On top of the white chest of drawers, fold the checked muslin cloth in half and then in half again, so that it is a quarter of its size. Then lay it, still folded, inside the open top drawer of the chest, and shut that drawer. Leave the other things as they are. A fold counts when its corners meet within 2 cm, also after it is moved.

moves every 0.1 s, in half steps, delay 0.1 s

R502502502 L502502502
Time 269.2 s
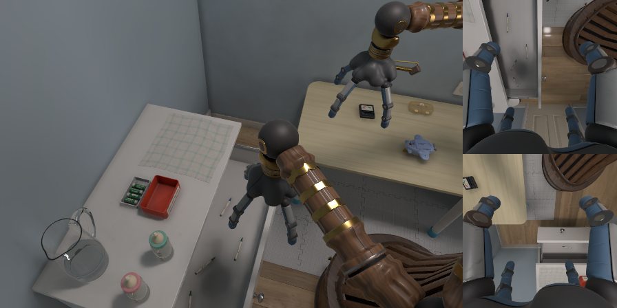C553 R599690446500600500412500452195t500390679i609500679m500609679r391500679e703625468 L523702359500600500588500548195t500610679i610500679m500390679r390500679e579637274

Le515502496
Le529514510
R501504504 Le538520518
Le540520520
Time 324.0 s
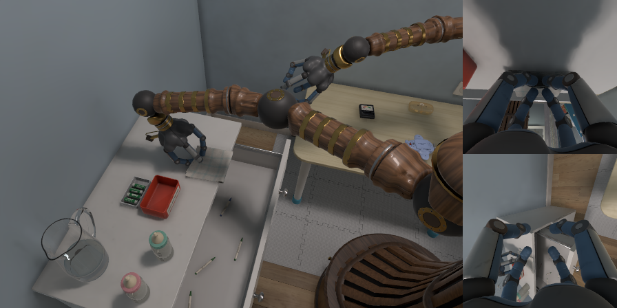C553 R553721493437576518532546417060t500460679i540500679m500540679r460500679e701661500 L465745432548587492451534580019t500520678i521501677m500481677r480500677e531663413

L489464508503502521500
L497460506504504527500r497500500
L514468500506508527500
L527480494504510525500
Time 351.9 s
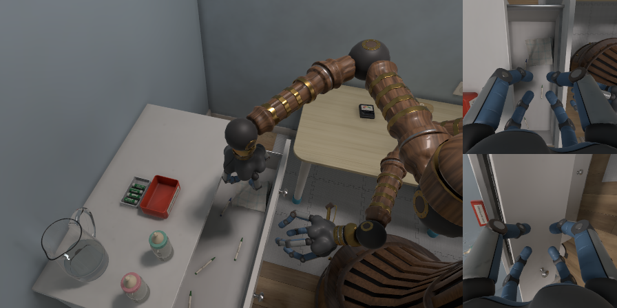C553 R542771366421557522520558421060t500460679i540500679m500540679r460500679e656729439 L509727402507597524587483546046t500533679i533500679m500467679r468500679e593647443

hold
R491500505
R480500509
R472502512
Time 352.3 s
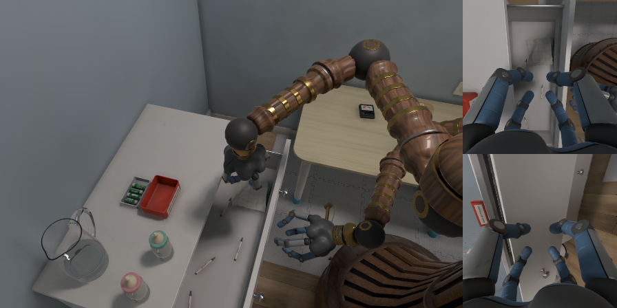C553 R541771367421557522520558421060t500460679i540500679m500540679r460500679e656728439 L509727402507597524587483546046t500533679i533500679m500467679r468500679e593647443

R466502511
R464502513
R461500515
R449502517t500497501
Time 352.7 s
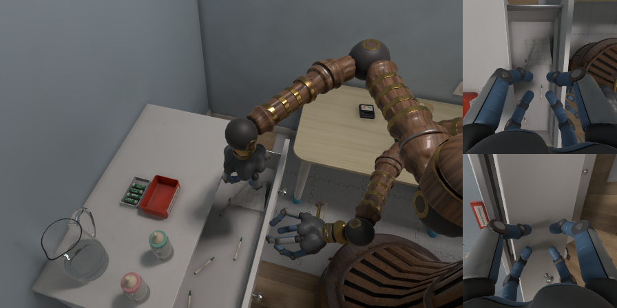C553 R533771369421557523520558421057t500463678i540500679m500540679r461501678e653727438 L509727402507597524587483546046t500533679i533500679m500467679r468500679e593647443

R439502519t500496502
R432502522t500495502e450472484
R428502524t500495502e448468484
R427500526t500495502
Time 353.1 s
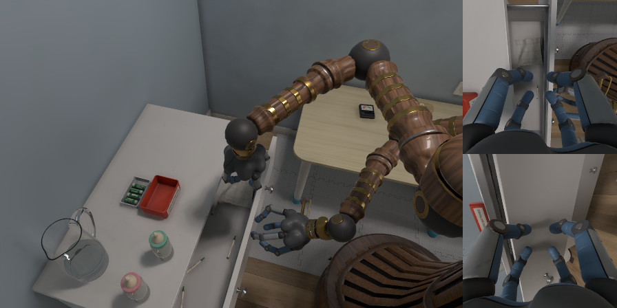C553 R520771372421557523520558421058t500462678i540500679m500540679r461500678e646723436 L509727402507597524587483546046t500533679i533500679m500467679r468500679e593647443

R428500524t500495502
R428500524t500495502
R428500524t500494502
R432500524
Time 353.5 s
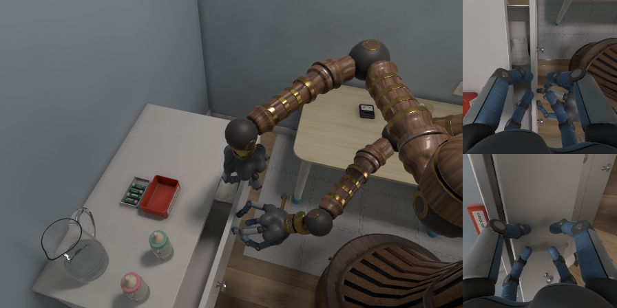C553 R504771377421558523520558421059t500462679i540500679m500540679r461500679e637717433 L509727402507597524587483546046t500533679i533500679m500467679r468500679e593647443

R438500521t500494502
R447500518
R455500518t500494502
R461502515
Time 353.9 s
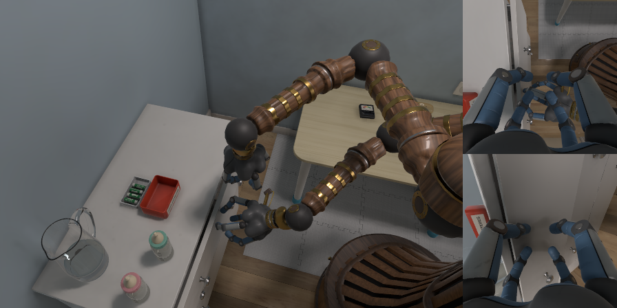C553 R491771380421558523520558421060t500460679i540500679m500540679r461500679e630711428 L509727402507597524587483546046t500533679i533500679m500467679r468500679e594647443

R465502515
R468502513
R472502510t500498500
R485500506t500501499
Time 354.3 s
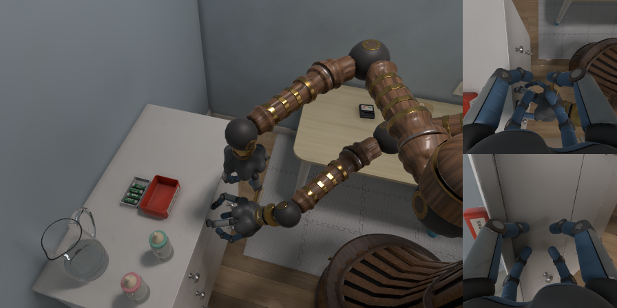C553 R483771383421558523520558421061t500459679i540500679m500540679r461500679e625708424 L509727402507597524587483546046t500533679i533500679m500467679r468500679e594647443

Rt500499501
R493502503500498500500
Rr498498501 L500504502
Rt500495502
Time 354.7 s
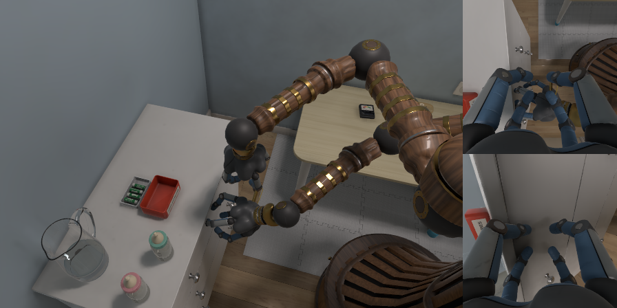C553 R483771383421557523519558421058t500463678i540500679m500540679r462501678e625707423 L509727402507597524587483546046t500533679i533500679m500467679r468500679e593647443

Rt500495503r497498501
R494502501t500494503
Rr496498501
Rt500493503r496497501
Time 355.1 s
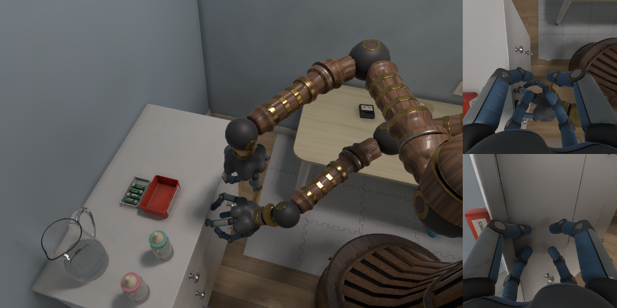C553 R483771383421557523518559421057t500463678i540500679m500540679r462501678e625708423 L509727402507597524587483546046t500533679i533500679m500467679r468500679e594648443

hold
R502502500t500492503r495497501
R517498496
R540492492t500493502
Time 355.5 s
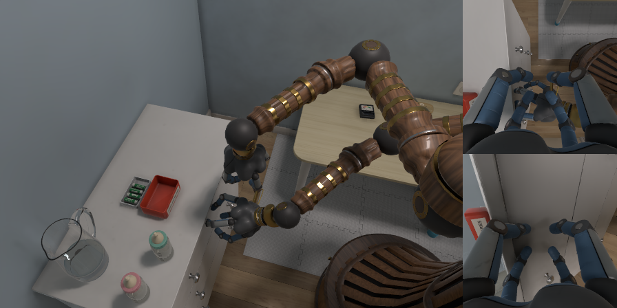C553 R483771383421557523519558421059t500461679i540500679m500540679r461499679e625708423 L509727402507597524587483546046t500533679i533500679m500467679r468500679e594648443

R565490485t500499500r499500500e521514525
R578488481t500504499r502502500 L502500502
R582488480t500505498
R565492481
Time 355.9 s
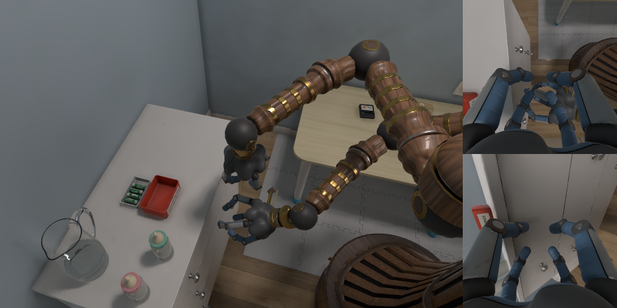C553 R497768379421557522520558421063t500457680i540500679m500540679r458499679e631712431 L509727402507597524587483546046t500533679i533500679m500467679r468500679e594648443

R534500491t500502499 L499504504
hold
hold
hold
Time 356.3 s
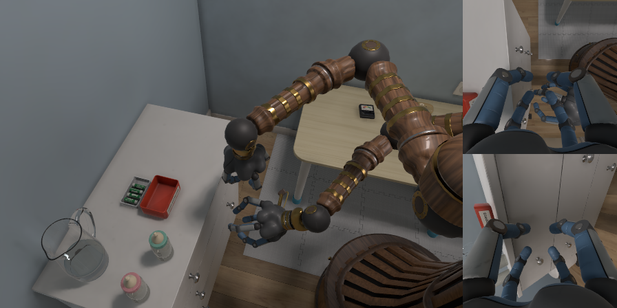C553 R503767377421557523520558421060t500460679i540500679m500540679r460500679e636715434 L509727402507597524587483546046t500533679i533500679m500467679r468500679e593648443

R502500502
hold
hold
hold
hold
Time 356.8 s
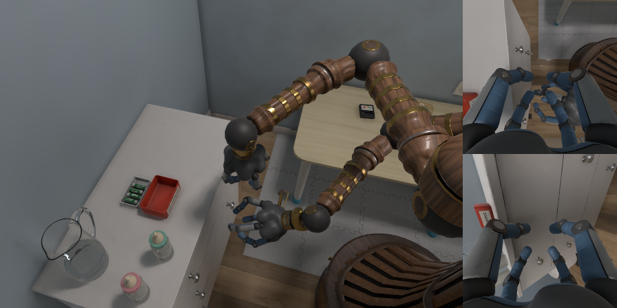C553 R503767377421557523520558421060t500460679i540500679m500540679r460500679e636715434 L509727402507597524587483546046t500533679i533500679m500467679r468500679e593648443

L502502502
hold
hold
hold
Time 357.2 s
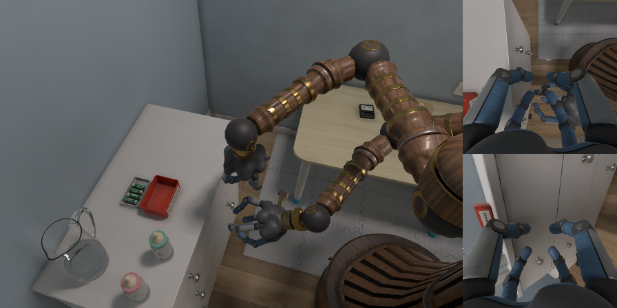C553 R503767377421557523520558421060t500460679i540500679m500540679r460500679e636715434 L509727402507597524587483546046t500533679i533500679m500467679r468500679e594648443

hold
hold
hold
hold
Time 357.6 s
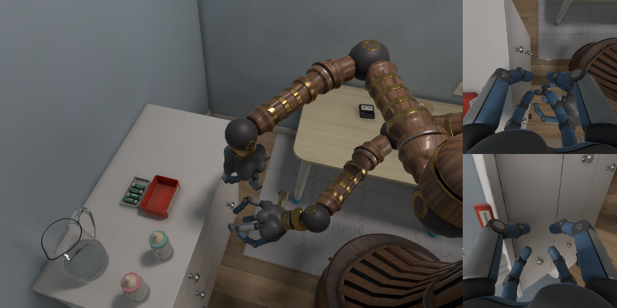C553 R503767377421557523520558421060t500460679i540500679m500540679r460500679e636715434 L509727402507597524587483546046t500533679i533500679m500467679r468500679e594648443

done
